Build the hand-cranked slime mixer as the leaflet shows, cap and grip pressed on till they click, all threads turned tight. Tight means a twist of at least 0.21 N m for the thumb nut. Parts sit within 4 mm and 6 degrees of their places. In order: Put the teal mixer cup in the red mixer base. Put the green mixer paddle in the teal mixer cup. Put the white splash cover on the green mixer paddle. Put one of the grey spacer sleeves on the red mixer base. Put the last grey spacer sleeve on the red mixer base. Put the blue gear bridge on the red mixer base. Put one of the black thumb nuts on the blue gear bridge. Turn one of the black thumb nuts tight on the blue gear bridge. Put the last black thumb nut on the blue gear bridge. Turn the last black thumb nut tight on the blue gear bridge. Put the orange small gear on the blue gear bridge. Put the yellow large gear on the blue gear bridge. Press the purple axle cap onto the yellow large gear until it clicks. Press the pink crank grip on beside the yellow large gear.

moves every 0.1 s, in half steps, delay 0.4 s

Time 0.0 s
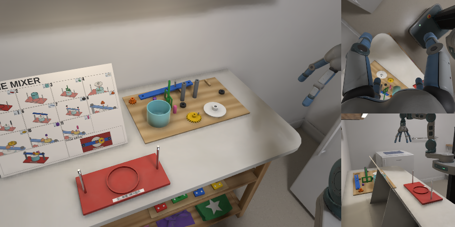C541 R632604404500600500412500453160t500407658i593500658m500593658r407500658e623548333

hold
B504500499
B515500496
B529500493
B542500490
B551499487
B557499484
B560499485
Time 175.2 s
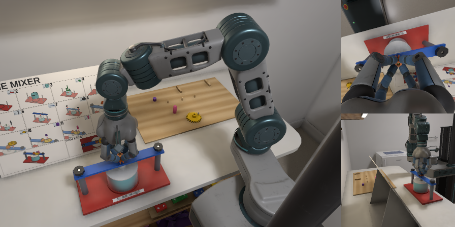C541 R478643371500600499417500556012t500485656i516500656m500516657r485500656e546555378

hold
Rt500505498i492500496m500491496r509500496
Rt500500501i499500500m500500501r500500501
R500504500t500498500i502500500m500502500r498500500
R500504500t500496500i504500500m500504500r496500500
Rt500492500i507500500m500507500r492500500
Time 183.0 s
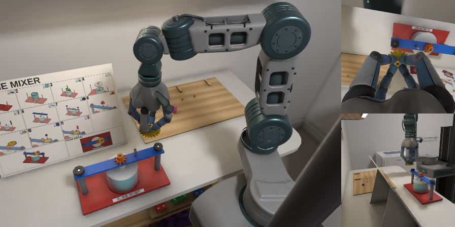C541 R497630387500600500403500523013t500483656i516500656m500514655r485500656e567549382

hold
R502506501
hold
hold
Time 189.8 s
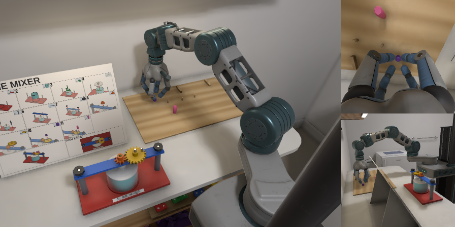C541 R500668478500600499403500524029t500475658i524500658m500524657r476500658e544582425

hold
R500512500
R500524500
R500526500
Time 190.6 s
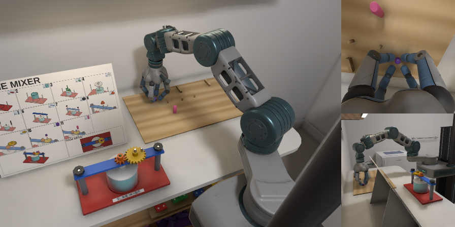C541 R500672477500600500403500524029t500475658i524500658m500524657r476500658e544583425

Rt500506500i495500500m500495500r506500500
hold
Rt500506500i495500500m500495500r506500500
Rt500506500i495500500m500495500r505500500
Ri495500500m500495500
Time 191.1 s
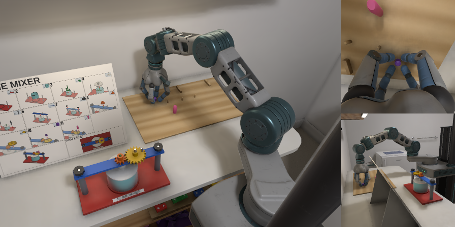C541 R500673477500600500403500524029t500476658i523500658m500524657r476500658e543584426

Rt500506497i492500496m500492496r509500496
Rt500508495i487500493m500488493r514500492
Rt500502498i496500497m500496497r505500497
R500500500t500502499i496500498m500496498
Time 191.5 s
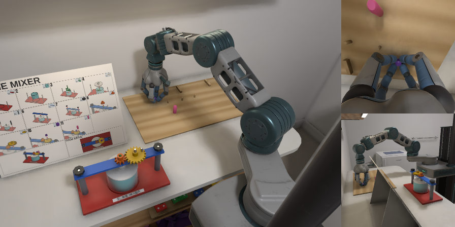C541 R500673477500600500403500524015t500484658i517500658m500518658r483500658e544584426

Rt500506497i491500495m500491496r510500495
Rt500510495i485500492m500485493r516500492
Rt500511494i483500490m500484491r517500490
R499490497i483500491m500484491r517500490
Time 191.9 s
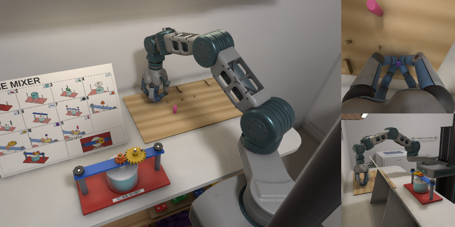C541 R500674477500600500403500524013t500484657i516500657m500517657r484500657e543584426

R498470492
R499450473500498500500t500511494i482500490m500483490r518500490
R495440446m500482490
R493438424500498500500r519500489
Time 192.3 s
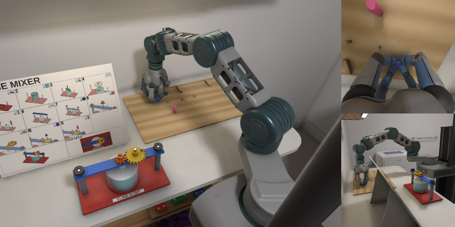C541 R500673477500600500403500524011t500485656i516500656m500516656r485500657e543584426

R490440410500496500500i481500490e524446444
R491446404
R491450401498496499500
R487454399
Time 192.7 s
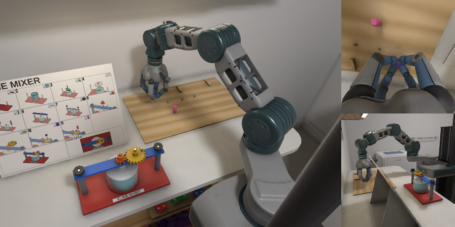C541 R499663470500600500403500523011t500485656i516500656m500516656r485500657e546577421

R487456396498496499500
R490456395498496499500
R489458397498496499500
R489460397497496501500
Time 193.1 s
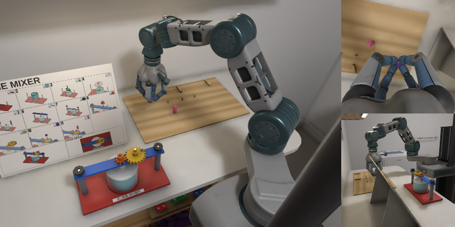C541 R497652450500600501402499520011t500485656i515500657m500516656r485500657e551566408

R487462396497496501500
R488462394498496499500
R488464394498494499500
R488468394
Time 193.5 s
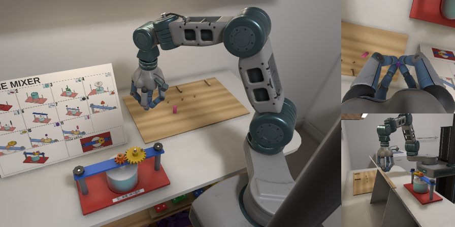C541 R494643428500600501402499518011t500485656i515500657m500516656r485500657e555558397

R489470392498496499500
R489476392498496499500
R488486394498496499500
R491500408498496499500
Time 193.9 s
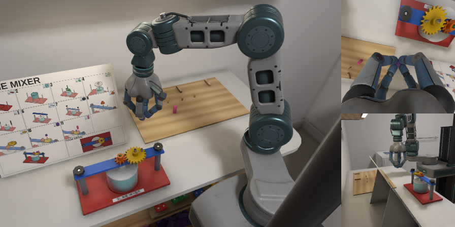C541 R492635406499600501401499515011t500485656i515500657m500516656r485500657e560553388

R492518428
R495528453498498499500
R498530477
R500520493
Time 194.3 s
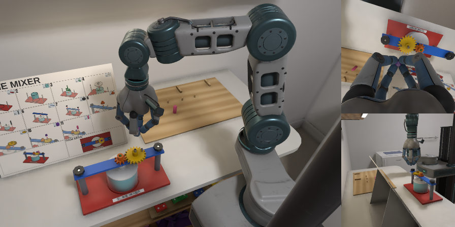C541 R490631384499600501401499512011t500485656i515500657m500516656r485500657e561551382

R500510500
R500502500
hold
hold
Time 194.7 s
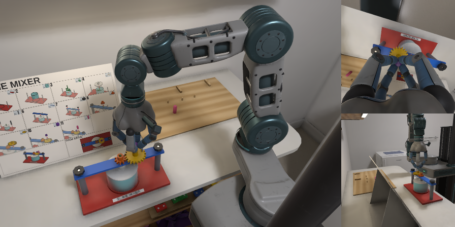C541 R489637375500600500401500511011t500485656i515500657m500516656r485500657e558551379

hold
R499502502
R499504502
R499506502
R500508500
R500510500
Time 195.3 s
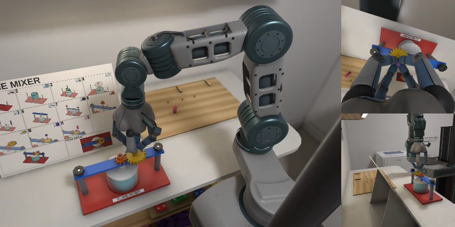C541 R489637375500600500401500511011t500485656i515500657m500516656r485500657e557551379

R500510500
R500508500t500510495
R500508500
R500506500
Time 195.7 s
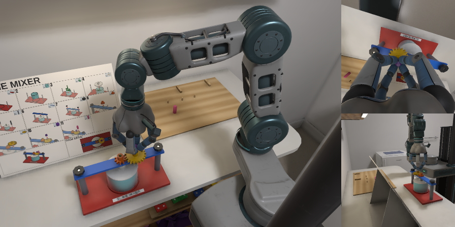C541 R488639375500600500401500511011t500485656i515500657m500516656r485500657e557551379

hold
hold
R500504500t500516491i473500483m500474483r526500483
R500506500t500518489i470500479m500470480r530500479
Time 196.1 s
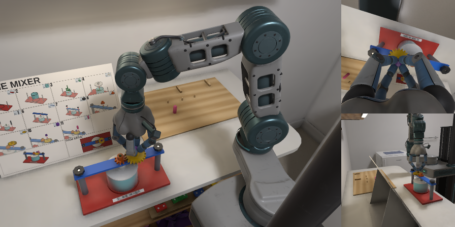C541 R488641375500600500401500511011t500485656i515500657m500516656r485500657e556551379

R500508500t500519489i469500479r531500479e502506501
R500512500m500470479e499510502
R500514500
R500516500
R500520500
R499500502t500520488i470500479m500471480
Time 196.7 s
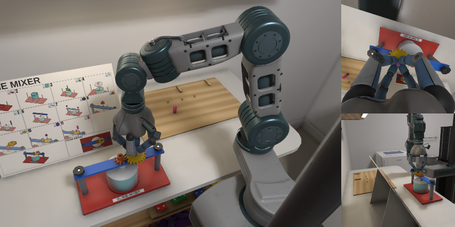C541 R488641375500600500401500511010t500486656i515500656m500515656r486500656e556552379

hold
hold
R500502500
hold
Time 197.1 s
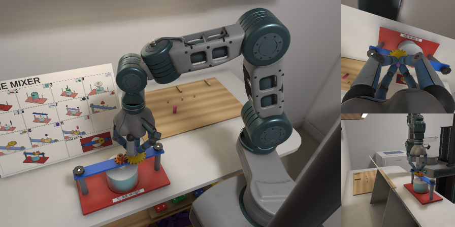C541 R488641375499600500401499511010t500486656i515500656m500515656r486500656e556552379

hold
R500498500
R500496500
hold
R500496500
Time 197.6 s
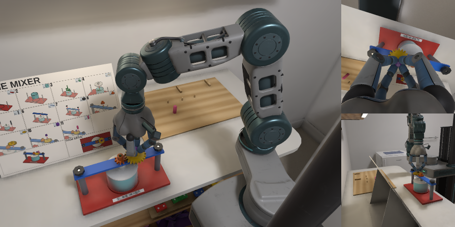C541 R488641375500600500401500511010t500486656i515500656m500515656r486500656e556552379

hold
hold
R500500500
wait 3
Rt500512493i481500489m500481489r520500489
Rt500502499i497500498m500497498r503500498
Rt500498500i502500500m500502500r498500500
Rt500496500i503500500m500503500r496500500
Rt500494500i506500500m500506500r493500500
Rt500493500i507500500m500507500r493500500
Rt500495501i505500501m500504501
Rm500502501
R500492500
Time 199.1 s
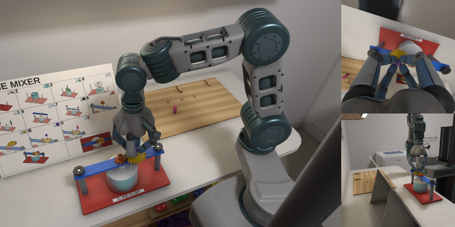C541 R488641375500600500401500511017t500482656i518500657m500518656r482500657e557552379

R500474500
R503456507
R511446524
R519452548500502500500r500500501
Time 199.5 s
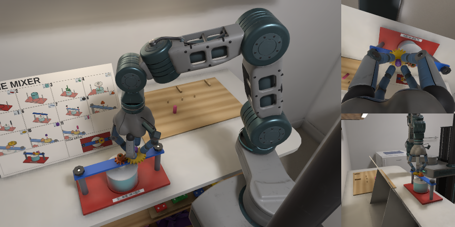C541 R488641375500600500401500511028t500476657i524500657m500524657r476500657e557552379

R531474577500504500500
R537496596500504500500
R542514604500506500500
R543522602
